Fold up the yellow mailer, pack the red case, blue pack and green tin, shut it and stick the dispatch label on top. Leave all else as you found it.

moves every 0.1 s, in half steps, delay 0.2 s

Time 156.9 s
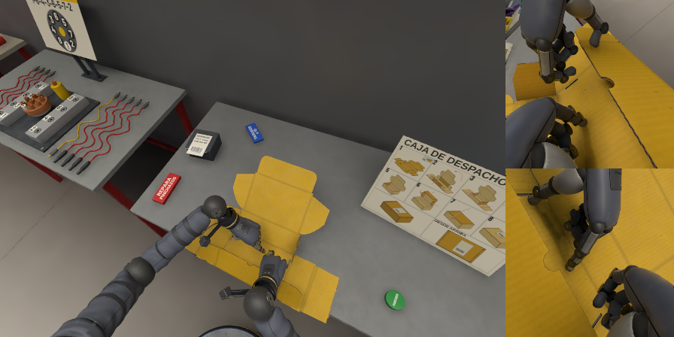C556 R497714291522598499512499599025t516519606i516575608m506544574r490540566l479539560e524708211 L477721317502600501412501547070t514512622i515398625m506457574r490460566l479461560e393696291

hold
Rt499500500 Li504510503
Lt505495501
Rt500499500
Lt506496501
Rt501500501
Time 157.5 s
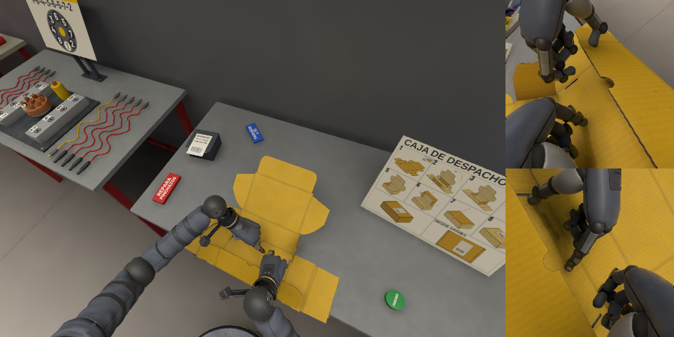C556 R497714291522597499512499599025t515520606i516575608m506544574r490540566l479539560e524708211 L477721317502600501412501547070t514512622i516398625m506457574r490460566l479461560e393696291

Rt501500501
hold
hold
Li503510502
Rt500499501 Lt506496501
hold
Lt506496501i502510502
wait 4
R496494483506482517500
R488486463513464533500
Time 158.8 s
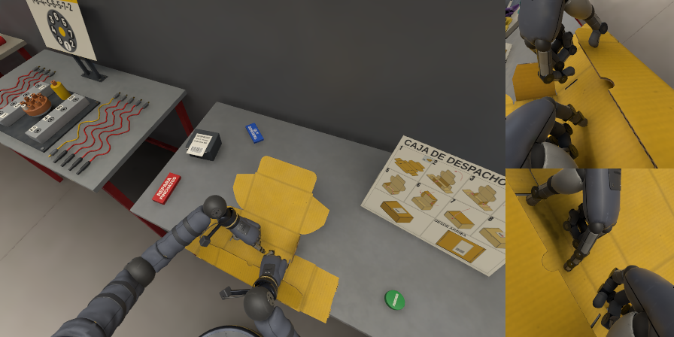C556 R497714291522597499512499599026t516518607i516575608m506544574r490540566l479539560e524708211 L477721317502600501412501547069t515512622i516399625m506457574r490460566l479461560e393696291

R486484454516456540500t499500500
R486488458514454540500
R488492461512452539500
R488496461512450537500
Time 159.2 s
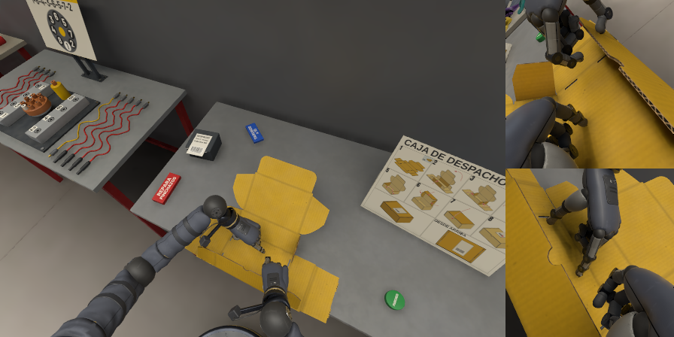C556 R495712286507600507495493600026t517518607i516575608m506544574r490540566l479539560e530709199 L477721317501600501412501547069t516511623i516399625m506457574r490460566l479461560e393696291

R490498459512450537500t500500499 Li502510503
R492502459513454535500
R496502476508472523500
R501500492503490508500 Lt504497500
